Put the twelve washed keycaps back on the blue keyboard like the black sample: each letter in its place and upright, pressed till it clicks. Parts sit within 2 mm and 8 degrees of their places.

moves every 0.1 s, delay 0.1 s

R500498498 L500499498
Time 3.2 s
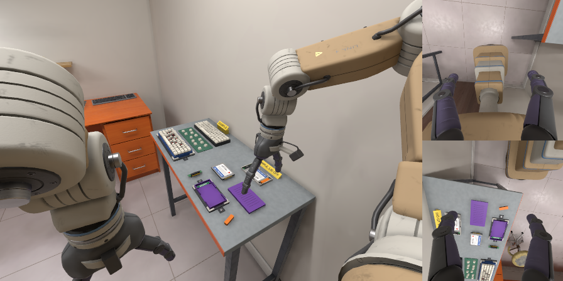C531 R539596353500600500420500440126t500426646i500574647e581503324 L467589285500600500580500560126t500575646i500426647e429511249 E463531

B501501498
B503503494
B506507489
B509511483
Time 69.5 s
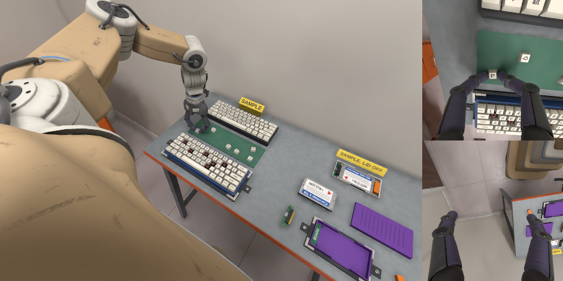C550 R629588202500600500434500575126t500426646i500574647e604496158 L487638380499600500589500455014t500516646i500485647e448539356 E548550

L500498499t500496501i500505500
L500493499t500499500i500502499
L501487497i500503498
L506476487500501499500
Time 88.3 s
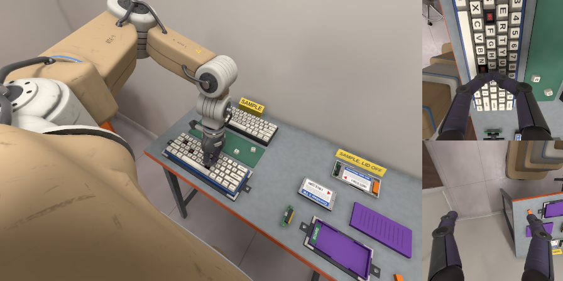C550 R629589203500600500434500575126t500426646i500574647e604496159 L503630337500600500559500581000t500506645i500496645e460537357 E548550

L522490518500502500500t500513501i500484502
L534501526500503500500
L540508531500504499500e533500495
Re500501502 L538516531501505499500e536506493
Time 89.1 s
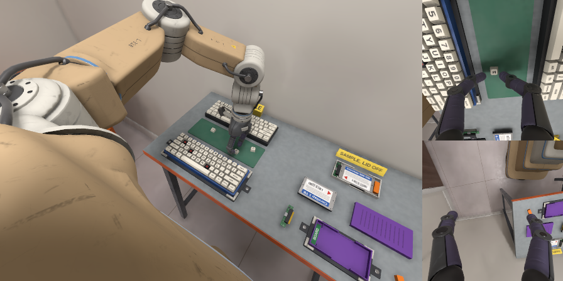C550 R629588202500600500433500575126t500426646i500574647e603496158 L524635353500600499565501576024t500520646i500480647e477539353 E548550

L498500500501500500500
L499500500
hold
L499500499t500495500i500505500
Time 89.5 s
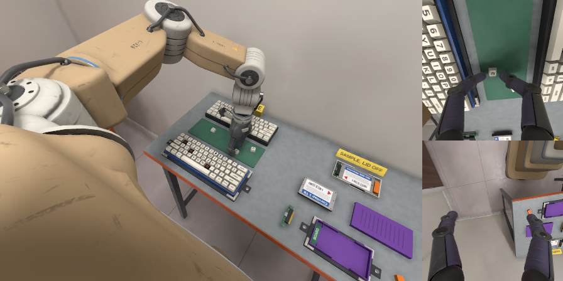C550 R629588202500600500434500575126t500426646i500574647e603496158 L524636354500600500565500576024t500520646i500480647e477539353 E548550

L499504499
L499508499500501500500t500495500i500505500
L499507500t500495500i500506500
Lt500495500i500505500
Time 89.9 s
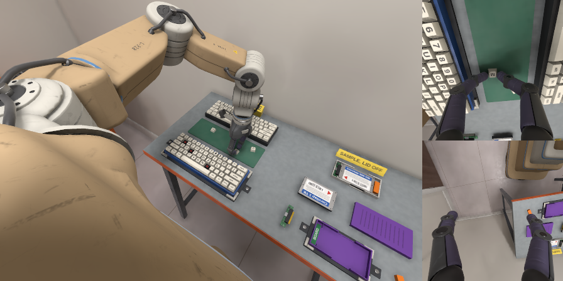C550 R629588202500600500434500575126t500426646i500574647e603496158 L524638354500600500565500576013t500515646i500485647e478541353 E548550

Lt500499500i500501500
L498499499t500499499i500504498
L499494499
L498487499500499499500
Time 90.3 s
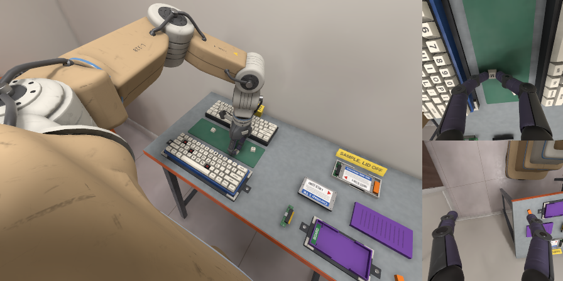C550 R629588202500600500434500575126t500426646i500574647e603496158 L524638354500600500565500576011t500514646i500486647e478541353 E548550

L494476496500491499500i500502499
L488469492500481500500
Re501500502 L482475487500470500500e485484503
L478486484500462500500e484489503
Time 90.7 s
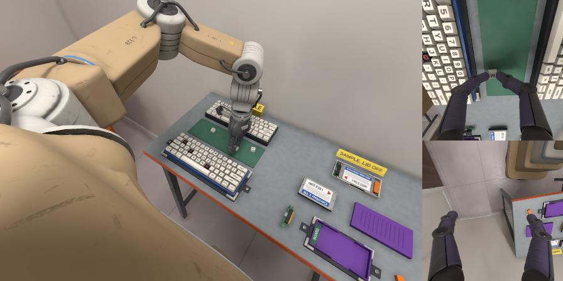C550 R629588202500600500434500575126t500426646i500574647e603496158 L521628351501600500551499586011t500514646i500486646e472535355 E548550

L474494481499455501500e482498504
L472498480499452501500e481500504
L471500479499449500500e482499502
L471499479499449500500e481499502
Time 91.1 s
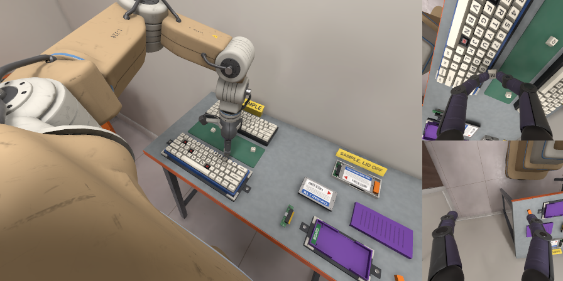C550 R629588202500600500434500575126t500426646i500574647e603496158 L511626344500600501488499599011t500514646i500486646e463534356 E548550

L474499480499453500500e483501502
L475500482499457500500
L480501485500465500500
L485504489500473501500
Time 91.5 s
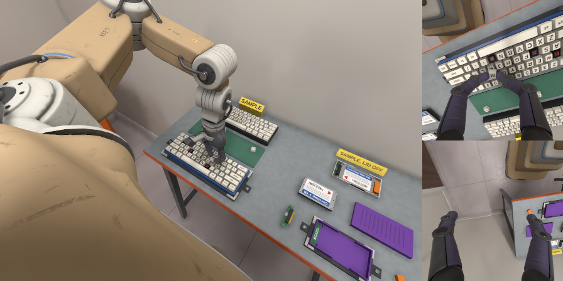C550 R629588203500600500434500575126t500426646i500574647e603496158 L501626336501600500431501572011t500514646i500486646e456535357 E548550

L491505494499485501500
L496504497
L499502499
hold
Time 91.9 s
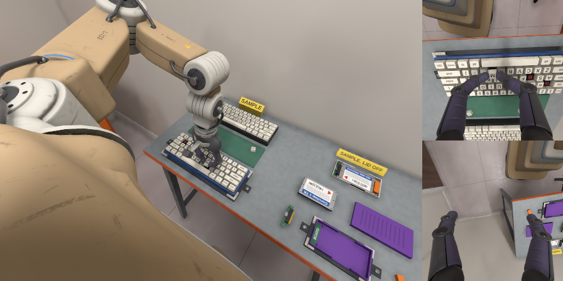C550 R629588203500600500434500575126t500426646i500574647e603496158 L498628334500600500419500558011t500514646i500486646e456536357 E548550

hold
hold
L499501500
L499503500
L499503499
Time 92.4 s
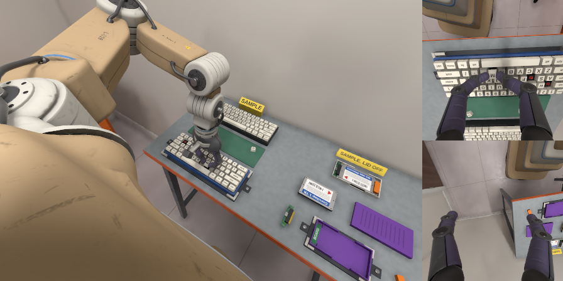C550 R629588203500600500434500575126t500426646i500574647e603496158 L498629334500600500419500558011t500514646i500486646e456537357 E548550

hold
hold
hold
L499498500i500501500
Lt500501500i500501500
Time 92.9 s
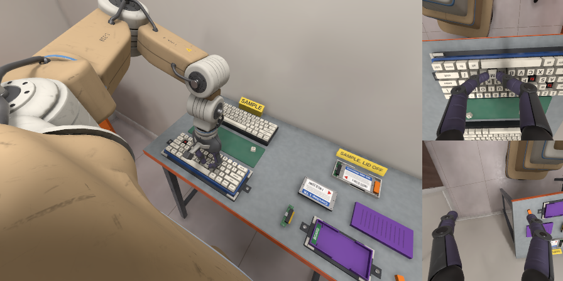C550 R629588203500600500434500575126t500426646i500574647e603496158 L498630334500600500419500558011t500514646i500486647e456537357 E548550

Lt500502500i500498500
L499498499t500504500i500496500
Lt500504500
hold
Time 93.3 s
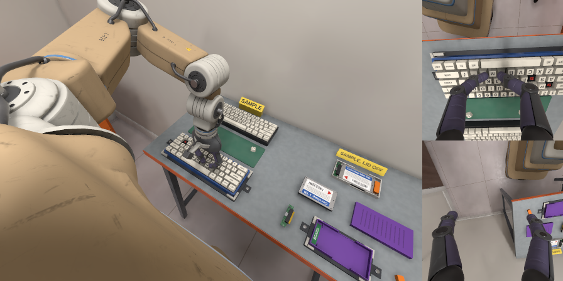C550 R629588203500600500434500575126t500426646i500574647e603496158 L498629334500600500419500558018t500518646i500483647e456537357 E548550

hold
Li500499500
Lt500495500i500505500
hold
L499497499t500495500i500506500
Lt500495500i500506500
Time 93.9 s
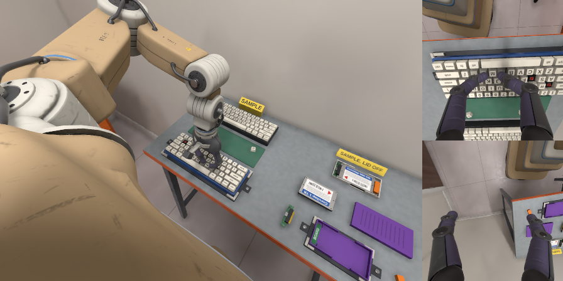C550 R629588203500600500434500575126t500426646i500574647e603496158 L498629334500600500419500558012t500515646i500486647e456537357 E548550

L500497499t500495500i500506500
Lt500495500i500506500
L499499500t500495500i500506500
L499501500t500498499i500504498
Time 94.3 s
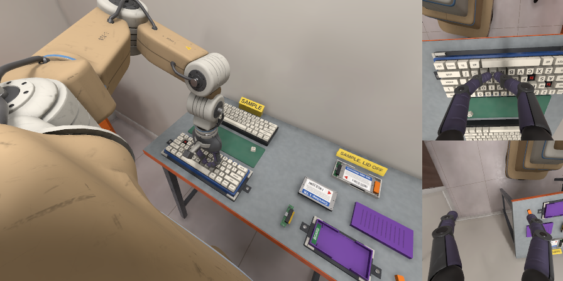C550 R629588203500600500434500575126t500426646i500574647e603496158 L498629334500600500419500558000t500509646i500493647e456537357 E548550

L499503500t500490496i500515493
L499505499t500488494i500518491
L499506499t500495498i500507497
L498508500t500493497i500510496
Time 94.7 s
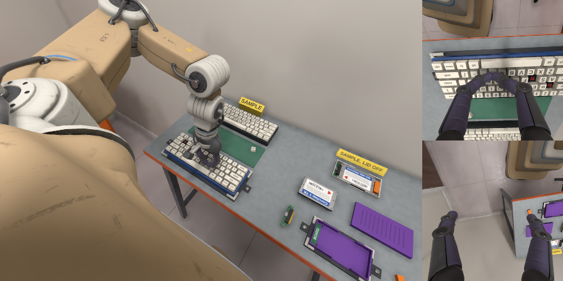C550 R629588203500600500434500575126t500426646i500574647e603496158 L498630334500600500419500558000t500507646i500495646e456538357 E548550

L498510500t500484492i500521489
L498510500t500476487i500531480
hold
hold
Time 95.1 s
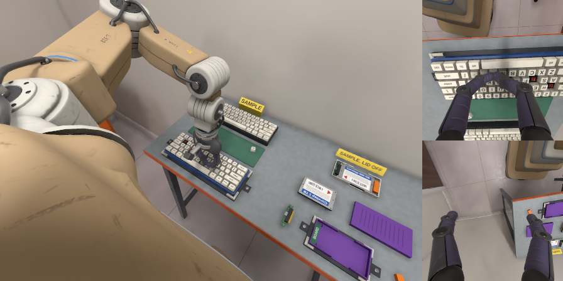C550 R629588203500600500434500575126t500426646i500574647e604496159 L498631335500600500419500558000t500507645i500496645e456538358 E548550

Lt500477487
L498507500i500530481
L498496500t500485492i500520489
L500485500500499500500t500501498i500500498
